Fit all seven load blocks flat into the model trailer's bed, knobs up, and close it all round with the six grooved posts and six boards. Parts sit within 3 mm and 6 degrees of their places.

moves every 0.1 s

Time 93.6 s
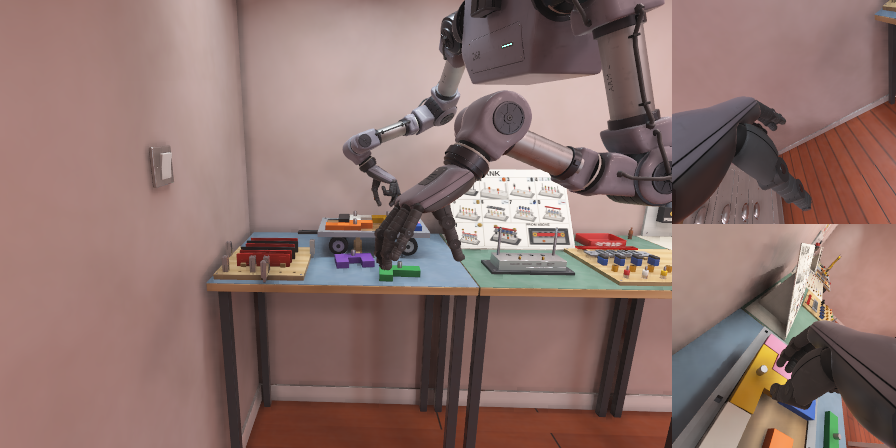C515 R546564592502600496600498494025t515527624i522567625m505567625r489540566l473538559e592484602 L535545389503600491599498512096t515512623i526395624m505394625r484394622l460398603e632519414

R492495487501509501500t500504499i500497499m500497499r500500499
R495498493500505500500t501513497i499493498m500493497r500500497l500500498
Rt500501500i500501500m500500501r500499500l500500501
Rt500502500i500499500m500499500r500500501l500501500
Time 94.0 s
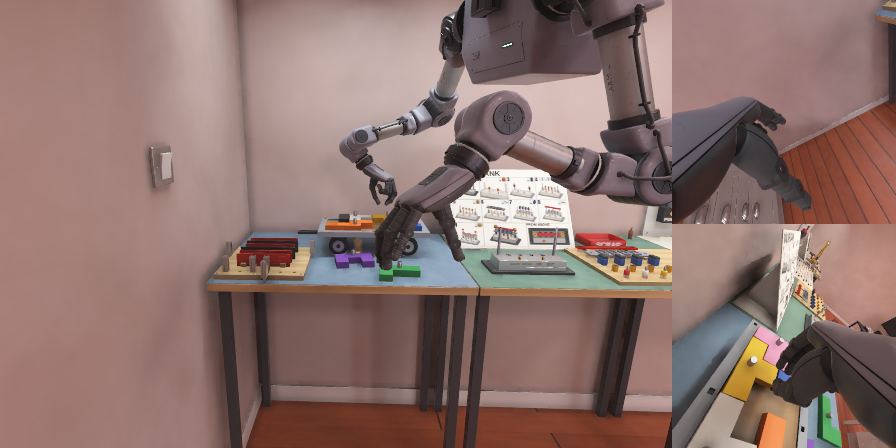C515 R544563589501600497599498485013t515534622i522562624m505562624r489540564l473538558e591485601 L535545389503600491599498512096t515512623i526395624m505394625r484394622l460398603e632519414

Rt500494502i500504501m500504501l500500501
Rt500496501
Rm500502501 B501502505
B502507519
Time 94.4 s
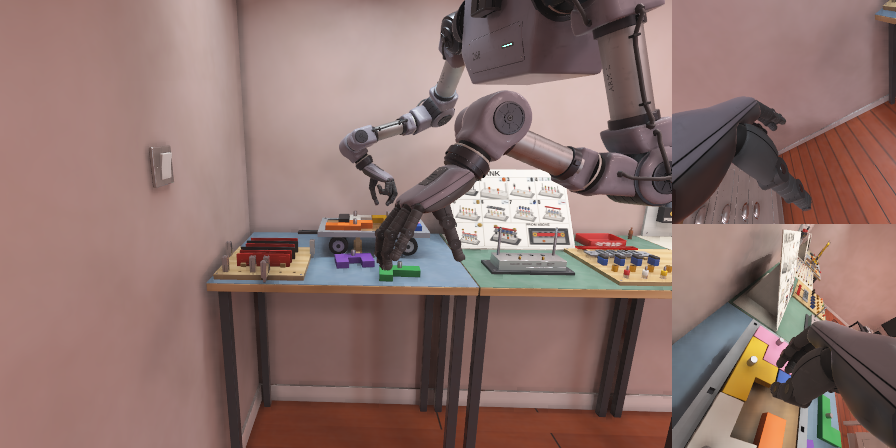C515 R543563588501600497599498486022t515528624i522566625m505566625r489540566l473538559e590485601 L535545388503600491599498512096t515512623i526395624m505394625r484394622l460398603e633519414

R500500499 B504514537
R500500498 B505519552
B506521556
B505519551
